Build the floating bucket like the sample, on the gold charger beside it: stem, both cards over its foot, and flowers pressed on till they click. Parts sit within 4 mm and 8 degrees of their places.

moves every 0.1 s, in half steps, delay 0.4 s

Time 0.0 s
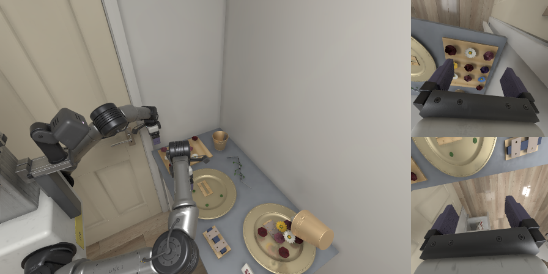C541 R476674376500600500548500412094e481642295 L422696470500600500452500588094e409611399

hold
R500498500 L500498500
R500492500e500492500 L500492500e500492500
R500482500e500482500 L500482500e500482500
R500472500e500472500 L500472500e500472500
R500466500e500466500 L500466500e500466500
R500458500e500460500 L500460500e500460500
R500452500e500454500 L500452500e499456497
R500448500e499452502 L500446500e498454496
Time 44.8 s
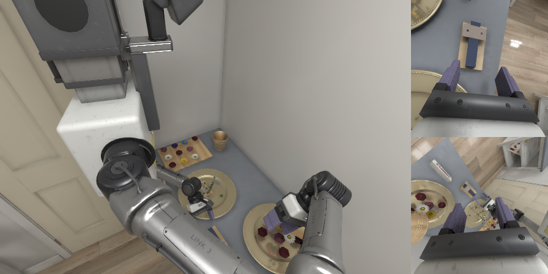C541 R550645315443582488419442491060e527593256 L501727353534571438416494446072e412688424

L532496473e549500506
L515498488499500497500e526500508
Le508500505
hold
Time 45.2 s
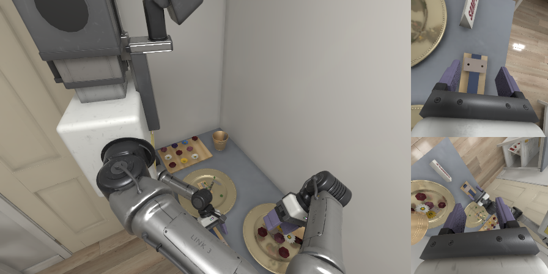C541 R550645315443582488419442491060e527593256 L514726337538570440416499446072e427687410

hold
hold
hold
L500506500
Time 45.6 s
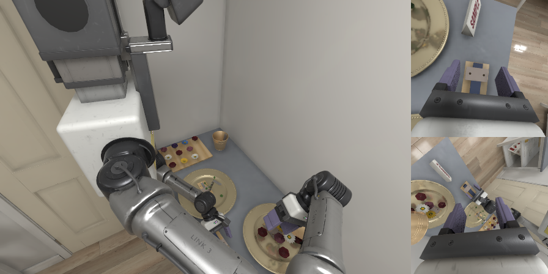C541 R550645315443582488419442491060e527593256 L517725335539569440416500445072e433687411

L501514498
L502524497500498500500
L502530497
L501532498
L502528501
L502518501
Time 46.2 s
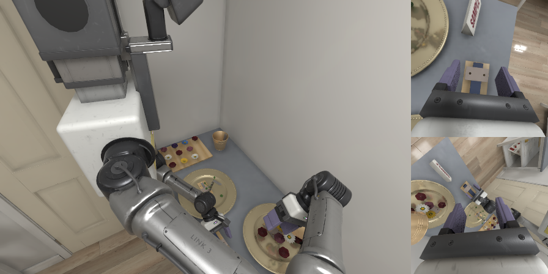C541 R550645315443582488419442491060e527593256 L517727335539569440416500445072e434687411

L500510500
L498506499
hold
hold
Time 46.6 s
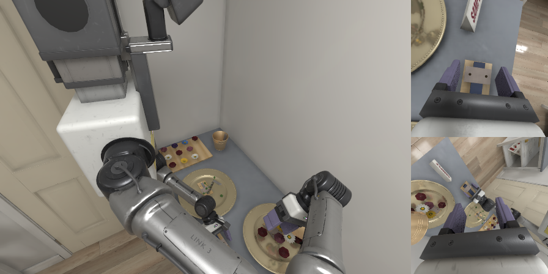C541 R550645315443582488419442491060e527593256 L518733335540569440417500445072e435687410

hold
hold
hold
L500498500
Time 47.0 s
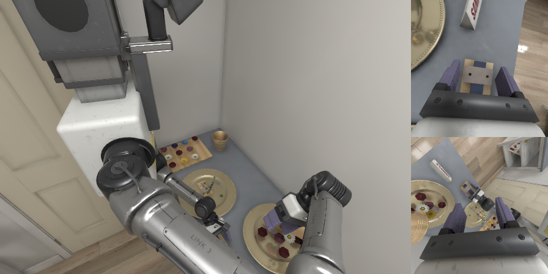C541 R550645315443582488419442491060e527593256 L518734334540569440417500445072e435686410

hold
hold
hold
L501500498500498500474
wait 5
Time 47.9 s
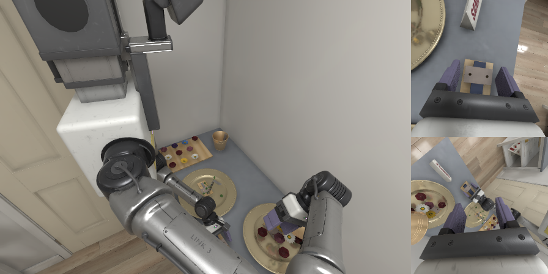C541 R550645315443582488419442491060e527593256 L518734334540569440417500444072e435686410

hold
hold
hold
hold
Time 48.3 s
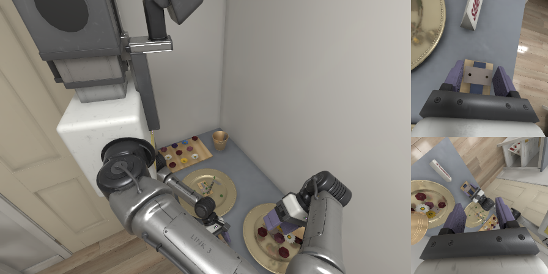C541 R550645315443582488419442491060e527593256 L518734334540569440417500444058e435686410

L499494502
L499488502
L500480500
L500472500e499502504
L499462502
L497454508
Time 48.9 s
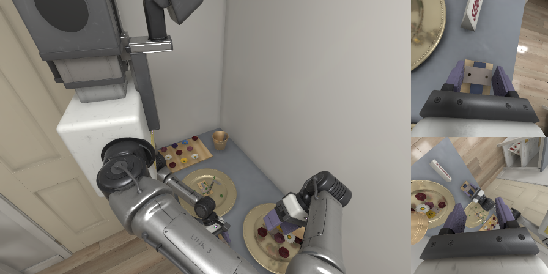C541 R550645315443582488419442491060e527593256 L518733334540569440417500444057e434686410

L496436514500502500500
L492418519e488504511
L491404525500502500500e491504513
L490396527e496502509
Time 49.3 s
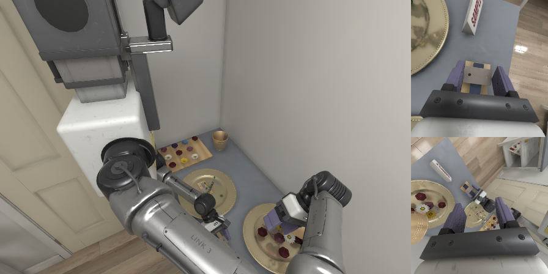C541 R550645315443582488419442491060e527593256 L517727335540569440417500444057e433687410

L491390528500502500500e502500504
L491390528e507500500
L489400536500502500500e509500504
L486414548500504500500e505500508
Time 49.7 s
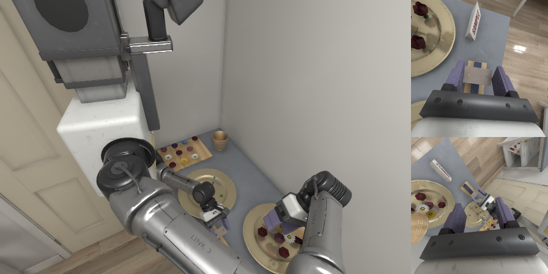C541 R550645315443582488419442491060e527593256 L516709339540569440417500445057e431687412

L478438567e479500503
L473460582e466504516
L468482596499502502500e462508547
L467498605e465506572
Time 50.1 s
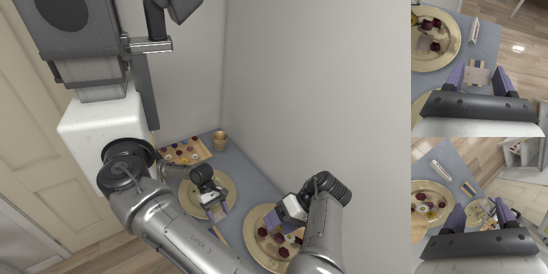C541 R550645315443582488419442491060e527593256 L513688346539570440416500446057e431687413

L467516605502502501500
L467532602502502501500
L471542600500502500500
L471548600500502500500
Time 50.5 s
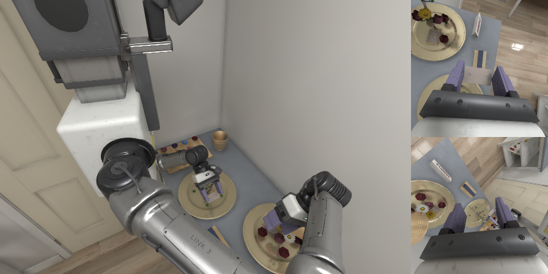C541 R550645315443582488419442491060e527593256 L507680364538569439415500447057e425688418

L470552597500502500500e439478594
L471554596
L474560591500502500500
L479568580
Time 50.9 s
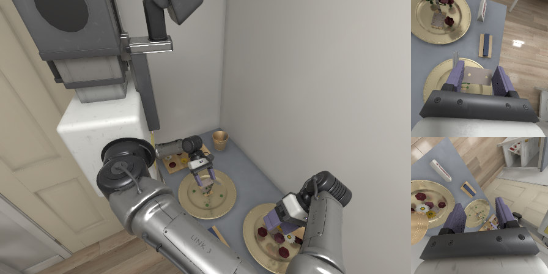C541 R550645315443582488419442491060e527593256 L500686385537570438414500449057e414688435

L491582566
L499594552502502501500
L505604539
L506606535500502500500
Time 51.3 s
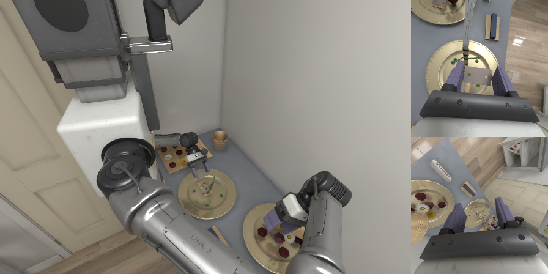C541 R550645315443582488419442491060e527593256 L494698404536569438413500450057e402683453

L506600530
L508590529501502498500
L506564520
L503542514
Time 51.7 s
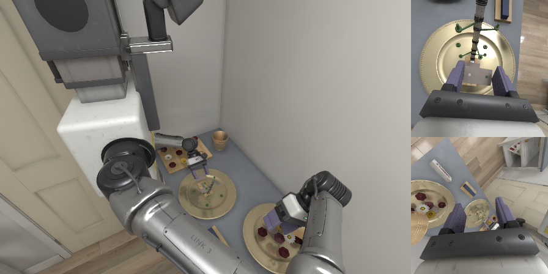C541 R550645315443582488419442491060e527593256 L494718415535570437413499451057e398679460

L501520506
hold
hold
hold
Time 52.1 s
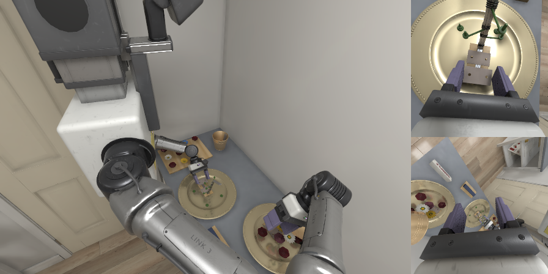C541 R550645315443582488419442491060e527593256 L495734420534569437412500452057e401680461

L501502496
L503504492
L504506491500498500500
L504508491
L503508492
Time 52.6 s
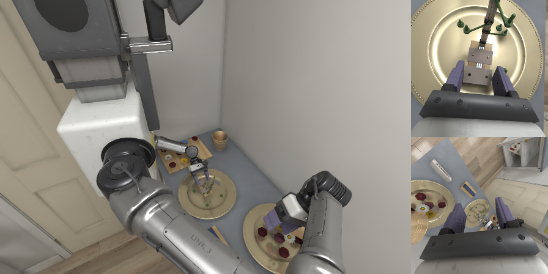C541 R550645315443582488419442491060e527593256 L496736420534570437412500452057e402681461

L502508494
L501508498
L500510500
L500512500
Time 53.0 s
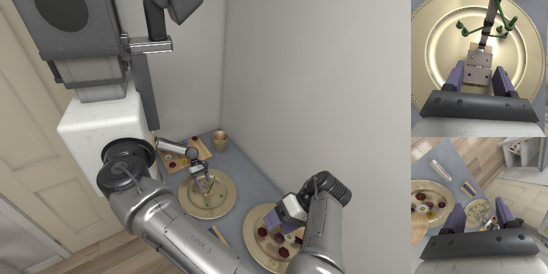C541 R550645315443582488419442491060e527593256 L496738418535570437413500451057e403681459

L500512500
L500510500
hold
L498510499502500501500
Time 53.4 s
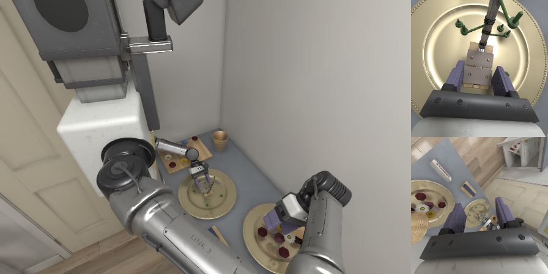C541 R550645315443582488419442491060e527593256 L496739418535570437413500451057e403682458

hold
hold
L498506499502500501510
L498502499
L498500499
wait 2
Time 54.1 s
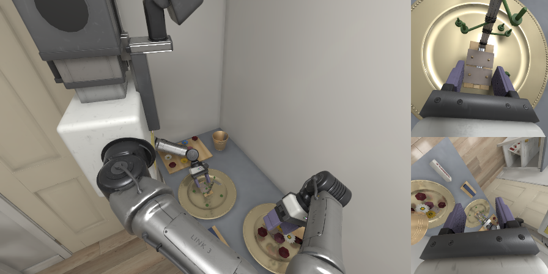C541 R550645315443582488419442491060e527593256 L496740418535569437413500451057e404682458

L503498499
hold
L500498500
L498496503
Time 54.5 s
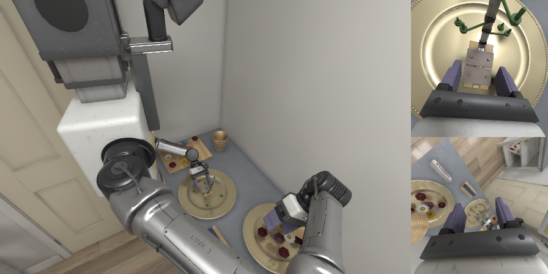C541 R550645315443582488419442491060e527593256 L496740418535570437413500451067e403682458

L496492507
L494486513
L491482518
L489478521
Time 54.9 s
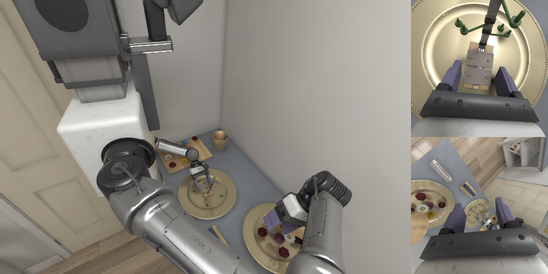C541 R550645315443582488419442491060e527593256 L496739418535570437413500451067e404682458

L490478520
L490478515502496501500
L493480510504492505500
L495476504508486510500
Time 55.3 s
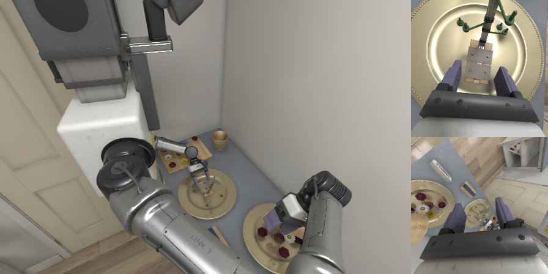C541 R550645315443582488419442491060e527593256 L495736421535570438413500451067e402681460

L496470502511480512486
L494464501515474514500
L493462503515470517500
L495458504515468517500
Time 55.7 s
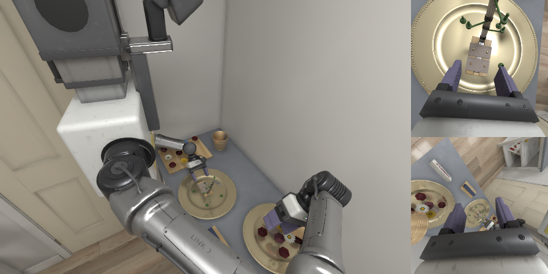C541 R550645315443582488419442491060e527593256 L493732424535572440415499448067e398679462

L495458504515470517500e492506464
L493460503517470518500e497508460
L494460506515470517500e502514442
L490456515512474518500e505516434
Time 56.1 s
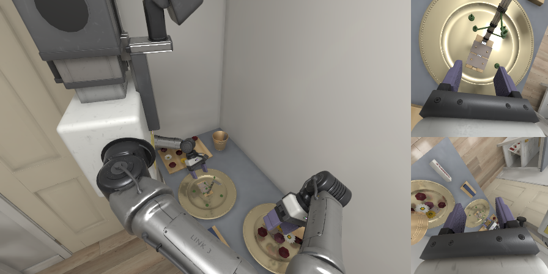C541 R550645315443582488419442491060e527593256 L492724424537581455426496432060e394679457

L489454531506480516500e511514443
L489448553499490516500e521510475
L488448566490496515500
L482456572485502512500
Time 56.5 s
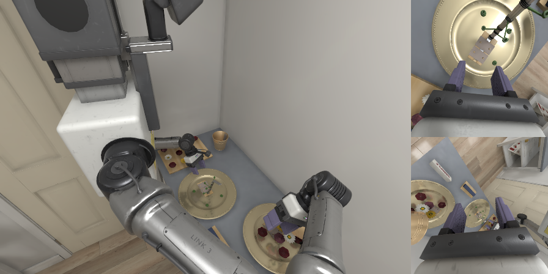C541 R550645315443582488419442491060e527593256 L490714426533591474445496416053e394682444

L475474565481506507500
L463506545478506497500
L452536526474506488500
L439560506473506480500
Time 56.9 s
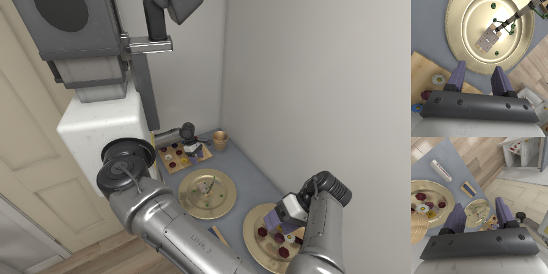C541 R550645315443582488419442491060e527593256 L488705437526592472450488414053e397683442

L436570496473504475500
L433572497479504474500
L435564505489506476500
L431552517501508479500
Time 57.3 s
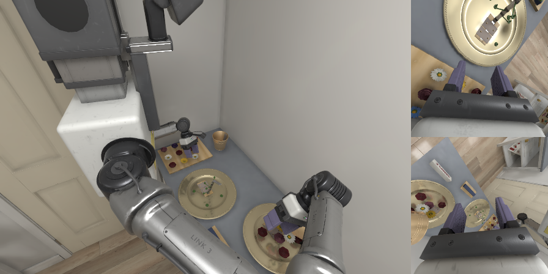C541 R550645315443582488419442491060e527593256 L479707445528585456446476420053e390680447

L431540525515508481500
L434530528523508484500
L443522529526506486500
L458514525521504490500
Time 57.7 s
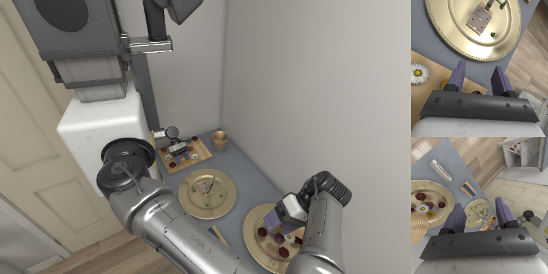C541 R550645315443582488419442491060e527593256 L466721445540573444438476425053e374672441

L473510516513504494500
L488504507507502497500
L496502502
hold
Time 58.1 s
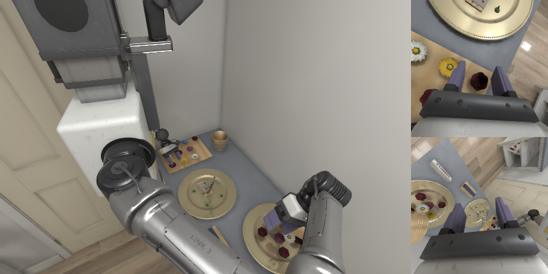C541 R550645315443582488419442491060e527593256 L453727451546576454433495426053e364664438

hold
L501506498
L501514496
L500524493
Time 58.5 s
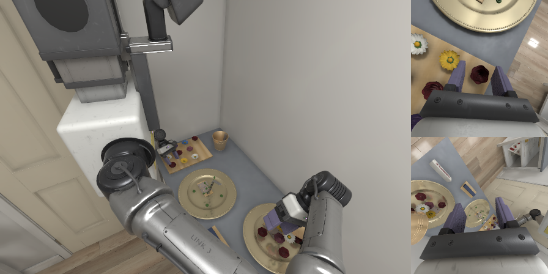C541 R550645315443582488419442491060e527593256 L450728452547577457432500427053e361662437

L499530494
L499532494
L499528494498498499500
L498520496
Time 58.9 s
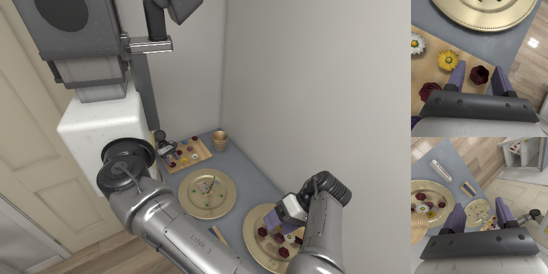C541 R550645315443582488419442491060e527593256 L450730452547577456432500427053e362662436

L498510499500500500500
hold
L502502501
hold
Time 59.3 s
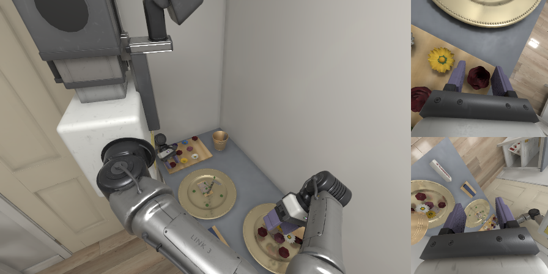C541 R550645315443582488419442491060e527593256 L450736451547576456432500426053e364664435

hold
L500498500500500500484
hold
hold
